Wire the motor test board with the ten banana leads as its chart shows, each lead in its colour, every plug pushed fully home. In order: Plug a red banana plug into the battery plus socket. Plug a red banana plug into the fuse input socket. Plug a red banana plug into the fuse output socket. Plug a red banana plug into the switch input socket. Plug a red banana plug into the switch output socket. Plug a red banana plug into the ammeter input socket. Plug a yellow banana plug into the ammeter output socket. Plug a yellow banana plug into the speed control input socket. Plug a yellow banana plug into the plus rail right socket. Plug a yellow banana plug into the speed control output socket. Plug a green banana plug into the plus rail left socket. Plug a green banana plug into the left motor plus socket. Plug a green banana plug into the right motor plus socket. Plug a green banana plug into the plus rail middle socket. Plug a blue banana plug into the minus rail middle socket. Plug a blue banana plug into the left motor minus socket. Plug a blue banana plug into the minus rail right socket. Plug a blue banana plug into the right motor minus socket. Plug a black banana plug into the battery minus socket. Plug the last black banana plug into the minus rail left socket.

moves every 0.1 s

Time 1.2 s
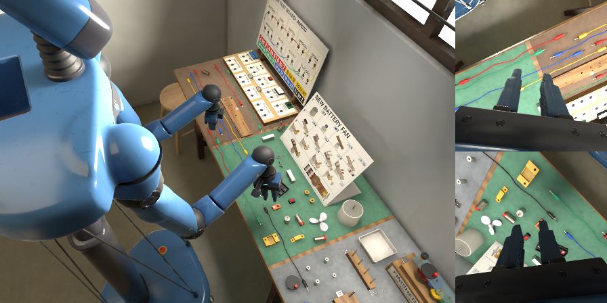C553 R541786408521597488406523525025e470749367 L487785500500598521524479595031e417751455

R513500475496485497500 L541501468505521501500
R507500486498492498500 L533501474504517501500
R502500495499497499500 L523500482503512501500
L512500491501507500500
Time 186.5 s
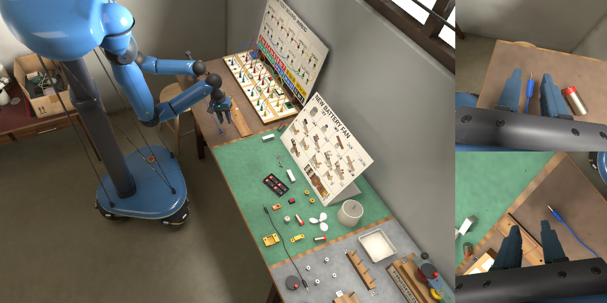C553 R499812531523596486406526522031e415778509 L447825643471564571593500537031e385777604

hold
hold
L500500500
L500501500500500500487
L501504501
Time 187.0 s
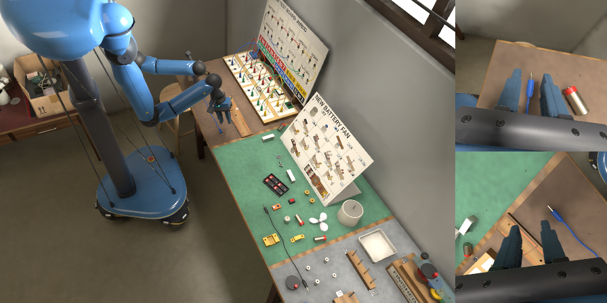C553 R499812531523596486406526522031e415778509 L447825643471564571593500537031e385777604

L502507501500501500500
L502509501
L502510501
L501510500
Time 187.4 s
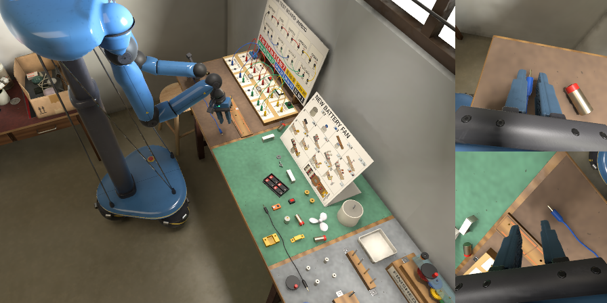C553 R499812531523596486406526522031e415778509 L448828643472564572593500537018e386776604

L500509500
L500508500
L500507500
L500504500
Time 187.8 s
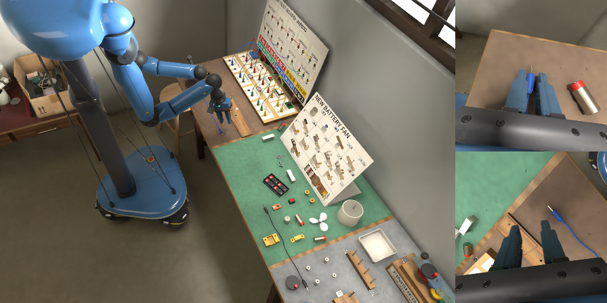C553 R499812531523596486406526522031e415778509 L448832643472564572593500537018e387776604

hold
L500500500499500500483
hold
hold
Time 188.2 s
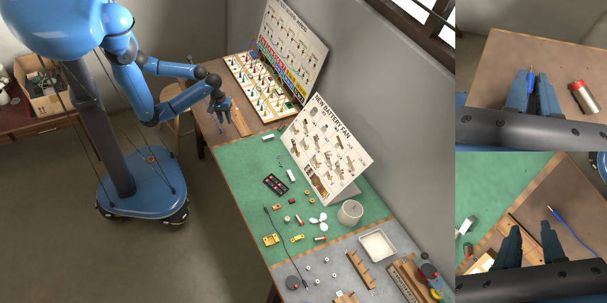C553 R499812531523596486406526522031e415778509 L448832643472565571593500537018e387776604

hold
hold
hold
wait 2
L499498499
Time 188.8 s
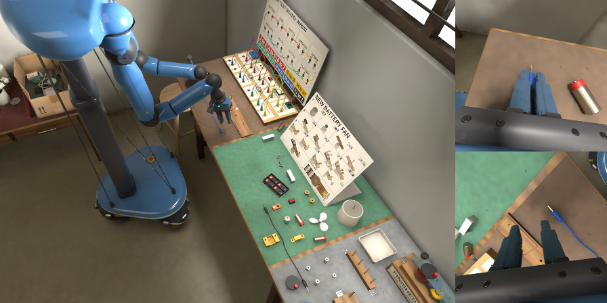C553 R499812531523596486406526522031e415778509 L448832643472565571593500537011e387776604

L500496499
L501493498497500499500
R500500500499500500500 L501490496493500497500
R499501500497498501500 L501491496487500494500
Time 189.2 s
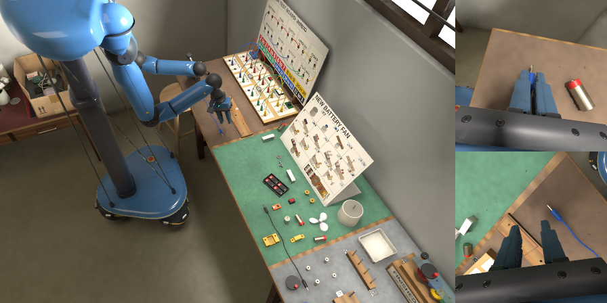C553 R499812531523596485406526521031e415778509 L449829642474571566593500536011e385776604

R497503501493496502500 L502494496480500492500
R495506502487492503500 L502496495475500490500
R494510502481489504500 L502497494472500489500
R492512503477486505500 L503497494471500489500
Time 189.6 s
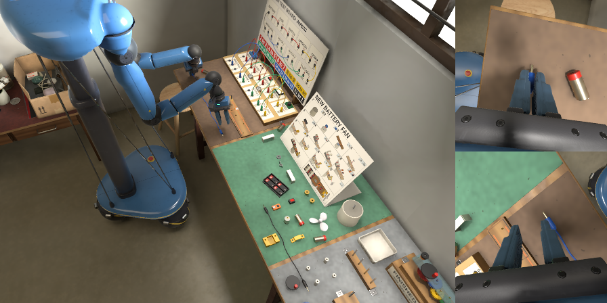C553 R496816532521592466403523503031e416778511 L450828640487593533593500536011e379778607

R491513504475485506500 L503497494471500489500
R492513504474485506500 L503497493471500489500
R492513504474485506500 L502496492472500489500
R492512503477486505500 L502496492473500489500
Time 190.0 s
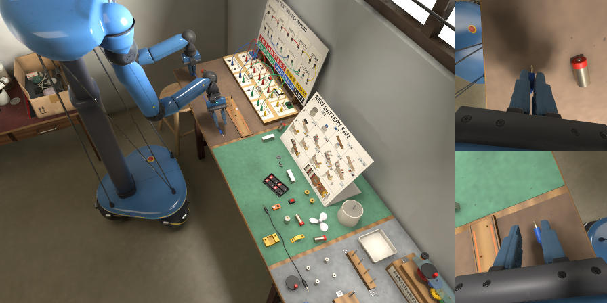C553 R493822534524575438404509473031e419777516 L451826637503600491593500536011e377778609

R493510503481488504500 L503497493474500490500
R495507502487492503500 L502497495480500492500
R498504501493496502500 L501498496488500495500
R499502501497499501500 L501499497494500498500
